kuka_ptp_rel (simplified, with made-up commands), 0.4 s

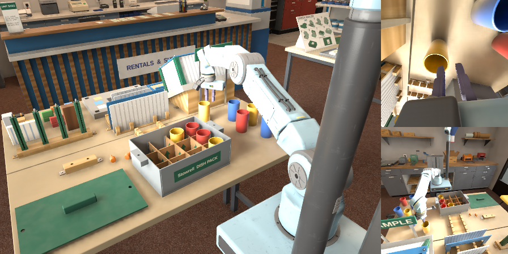R joints 14 65 5 40 -32 90 18, 749 -156 125, 0 0 -100, -83 -56 0, 20. Torso joints 512. Base. Camera -241 535 661, 75 -44 -50, -53 -85 -3

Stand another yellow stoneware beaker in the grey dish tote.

PTP_REL {A1 0.25, A2 0.94, A3 0.26, A4 2.34, A5 1.25, A6 -4.12, A7 2.01}
